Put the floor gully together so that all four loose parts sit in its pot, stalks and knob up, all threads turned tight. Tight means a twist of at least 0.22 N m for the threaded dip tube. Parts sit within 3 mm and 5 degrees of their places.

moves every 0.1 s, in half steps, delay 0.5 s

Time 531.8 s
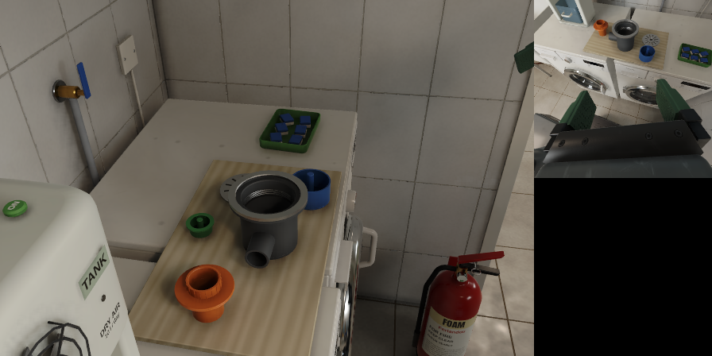C535 R603586430414550492483486598094e652535354

hold
B504500501
B515500505
B530500509
B543501514
B553501517
B558501518
B560501517
B558501518
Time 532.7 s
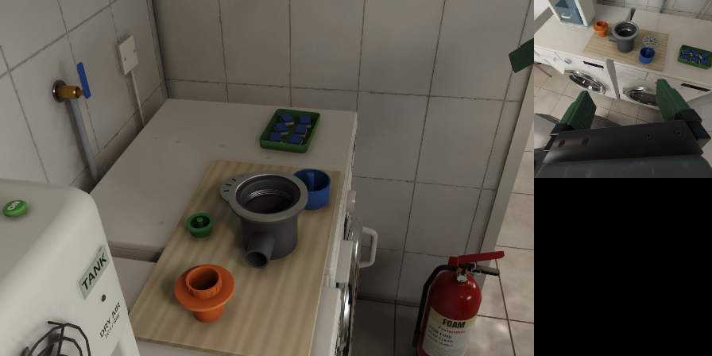C535 R599586431414550492482486597094e650535355

B552501516
B541501512
B527500508
B512500502
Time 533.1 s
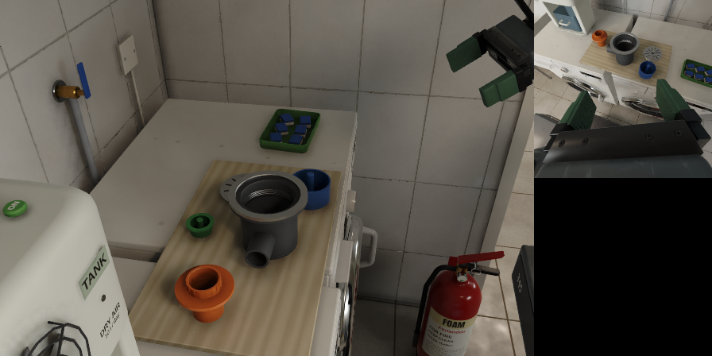C535 R573586434414550488478486596094e630535360

hold
hold
hold
hold
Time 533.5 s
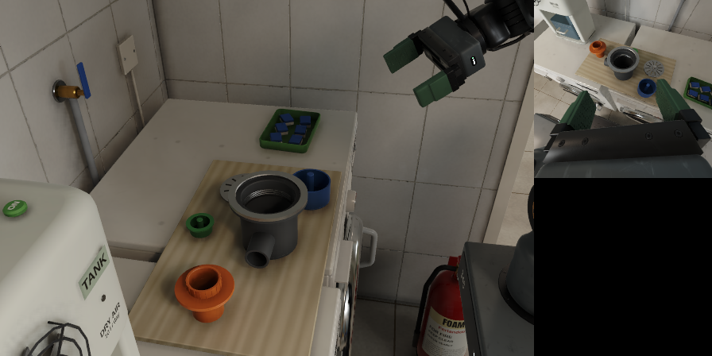C535 R550587435415550484473486595094e610535364

hold
R495504503504498495500
R488510508508496487493
R480516513514494481500
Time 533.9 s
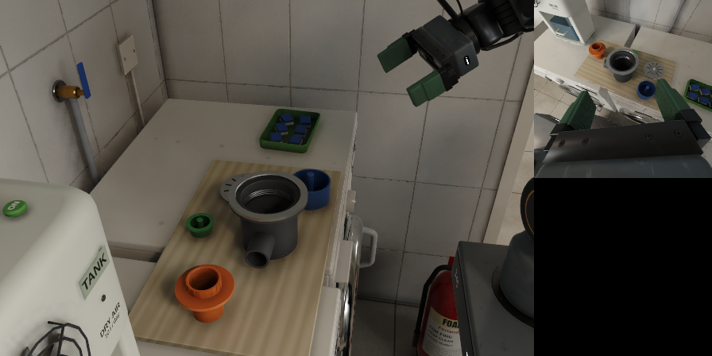C535 R549586435415550484473486595094e607535364

R475520517518492476487
R471526522520490472500
R470528523524490472493
R468530524528492474500
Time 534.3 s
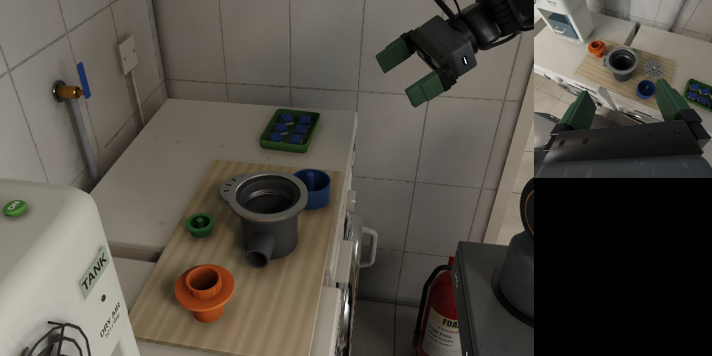C535 R549587436417553484472485595094e607535365

R466532525530492477494
R466536525530490477500
R465538526530490477493
R464540525528488476500
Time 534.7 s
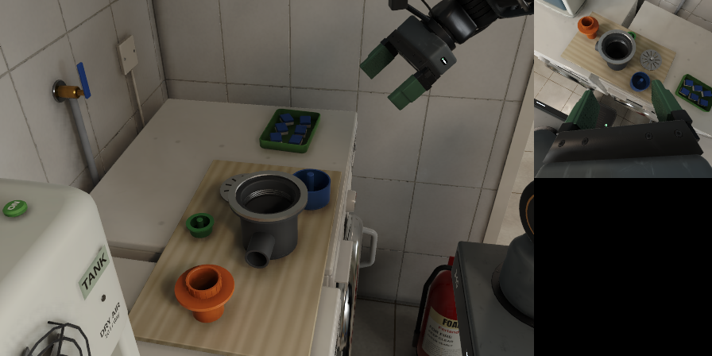C535 R543592440429569487462478590077e607534369

R462540526524486474493
R464544525519486470500
R464544522515484468493
R461546521509484467500
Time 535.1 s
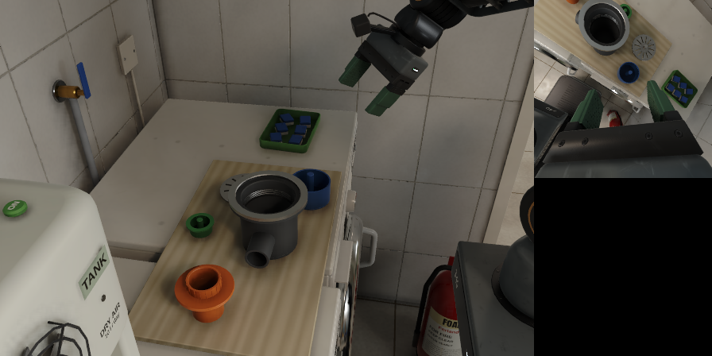C535 R536599445443582499451467581065e606533375

R460550522504484466490
R457562522499482467500
R459572521495484467500
R473576514493486471500
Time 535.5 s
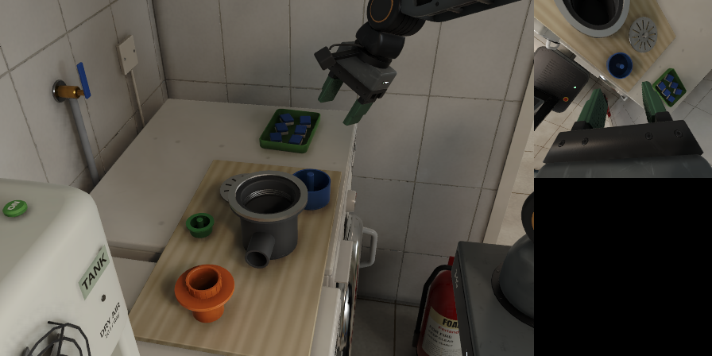C535 R528608450460591508437466570051e600533384

R492570506492488477500
R502552499494492485500
R502536499496496491500
R500522500499498496500
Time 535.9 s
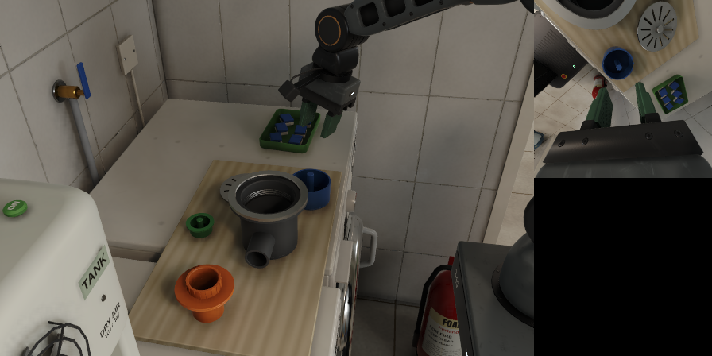C535 R519620455483598506422483560038e586537397

R500514500
R500508500
R500506500
hold
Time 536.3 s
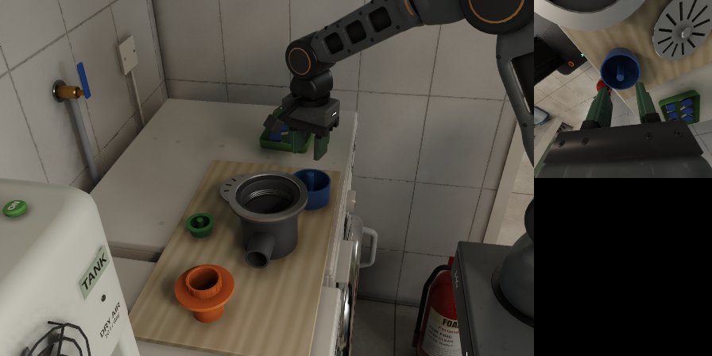C535 R516634456499600500416499555038e574544406

hold
hold
R502512499500500500496
R502526496500500500491
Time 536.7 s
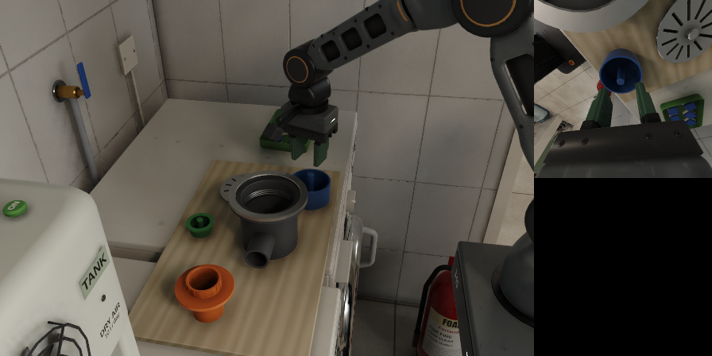C535 R516636456500600500416500554038e572545408

R504538495
R504542495500500500487
R502536496
R501526497
R500514500
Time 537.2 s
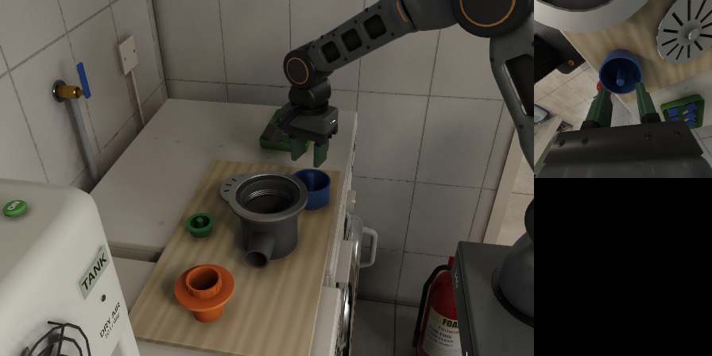C535 R516638456500600500416500554038e572545408

hold
hold
R500500500500500500475
hold
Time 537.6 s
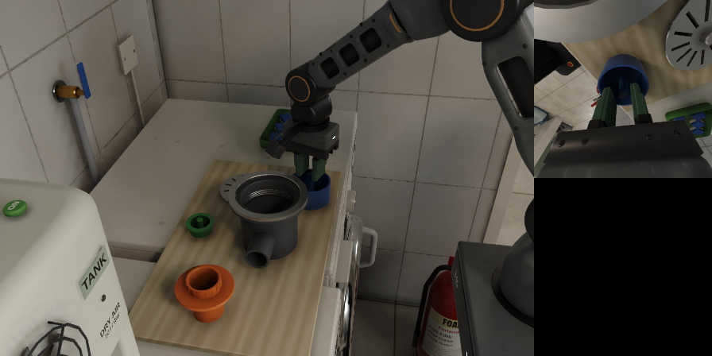C535 R517646455500600500416500554025e569547410

hold
hold
hold
hold
hold
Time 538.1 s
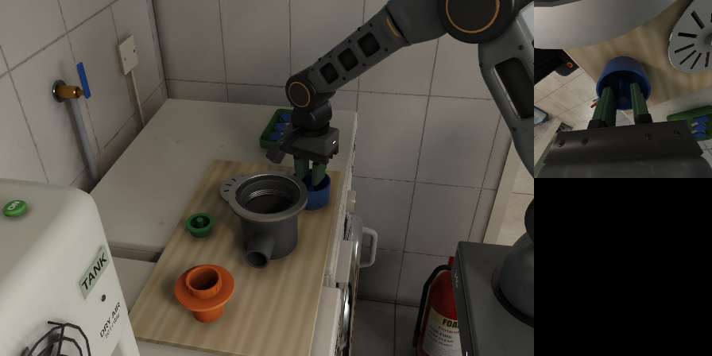C535 R517648455500600500416500554025e569548410

hold
R498482501500498500500
R498460501500494500500
R500434500500486500500
R499416498500480500500
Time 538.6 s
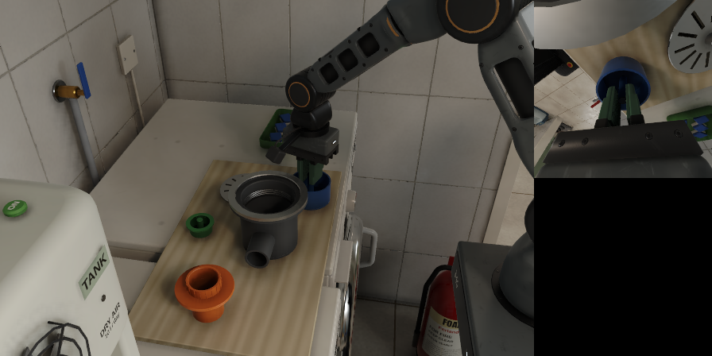C535 R517648455500600500416500554013e569548410

R493402490498474501500
R487400480497470499500
R474410462499468498500
R463426445500466500500
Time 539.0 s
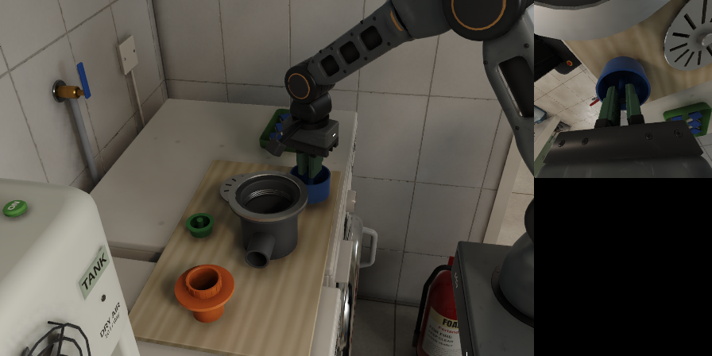C535 R517642455500600500414500551013e570547409

R452448429500466500500
R448468419500468500500
R446486416500472500500
R447498418498476501500
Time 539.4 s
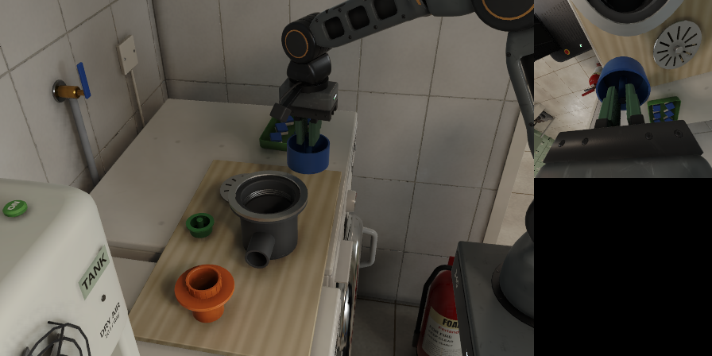C535 R515622452500600500406500534013e576542403

R455510434498480501500
R469516454500484500500
R483520475500488500500
R494520492
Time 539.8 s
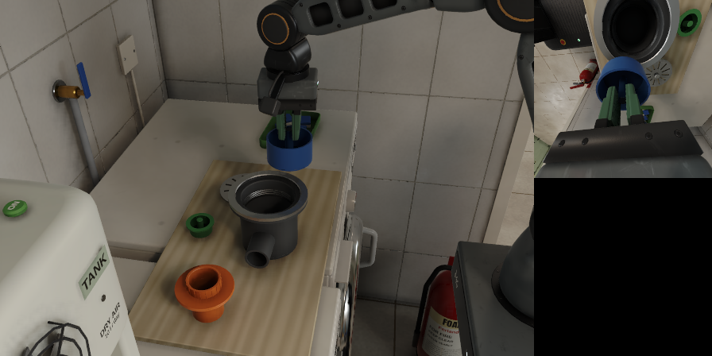C535 R505612437500600501400500510013e576540397

R499518498498498501500
R500512500
R500506500
R501504502
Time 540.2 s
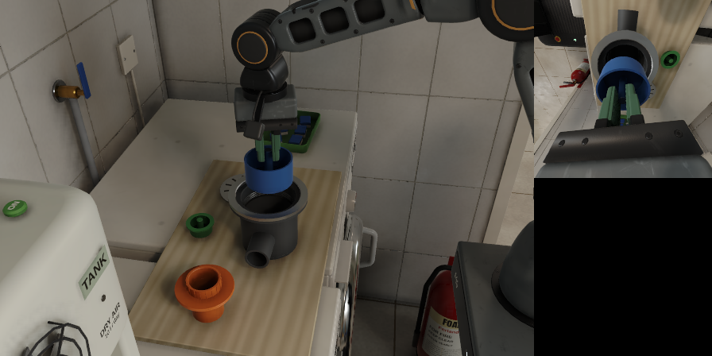C535 R496614424500600501400500496013e572541393

hold
hold
R500500500
hold
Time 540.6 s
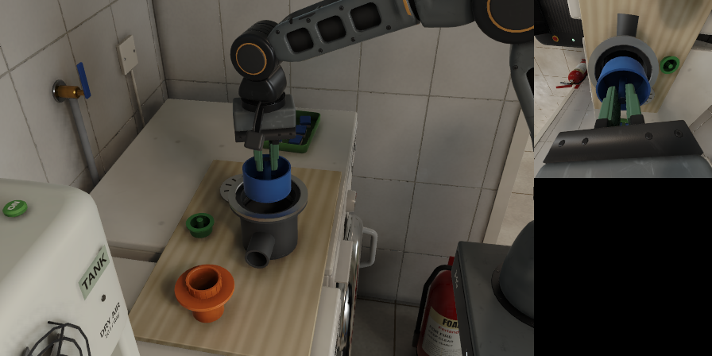C535 R496617423500600500400500494013e571541393

hold
R499518498
R497540499
R497562499
R500576500
R502582499
R503578501
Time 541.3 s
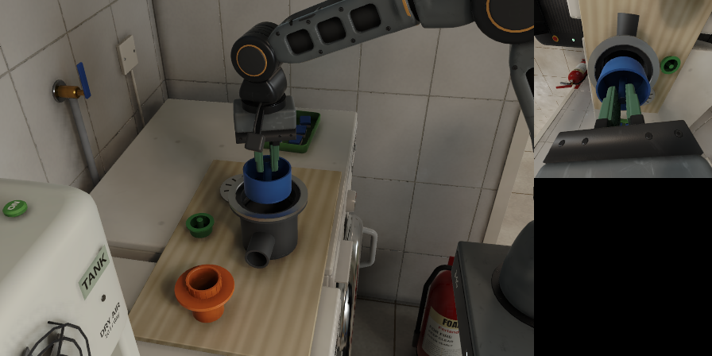C535 R496618423500600500400500494013e571541393

R500560500
R500542500
R500528500
R502520499
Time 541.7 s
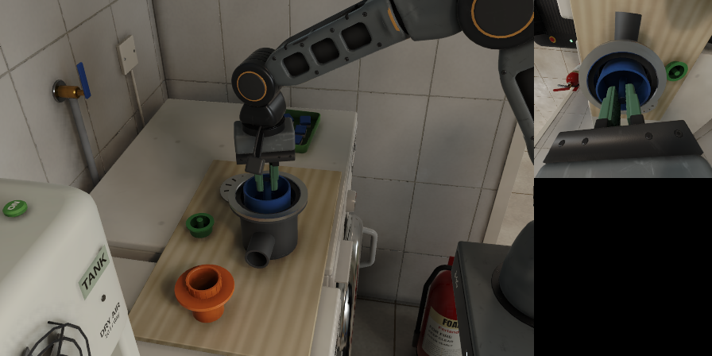C535 R496630423500600500400500494013e567544395

R502510499
hold
hold
R500500500499500498513
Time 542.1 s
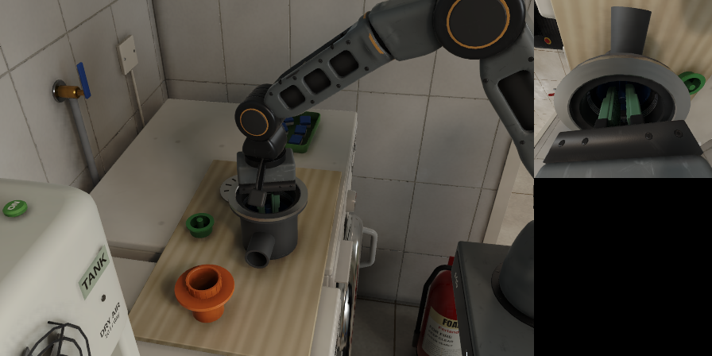C535 R496643423500600500400500494013e562547397

hold
R500500500500500500500
hold
hold
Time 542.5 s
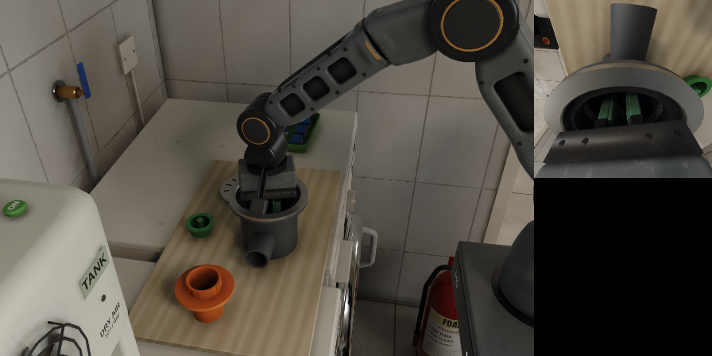C535 R496646423500600500400500494013e561548397

hold
hold
hold
R500480500
